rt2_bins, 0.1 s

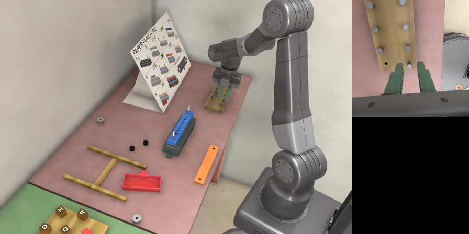R 451 -272 70, 0 0 -100, -97 -23 0, 22. Base. Camera 18 801 908, 40 -65 -65, -82 -57 7

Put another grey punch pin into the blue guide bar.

0 128 129 128 128 128 128 203 128 128 128
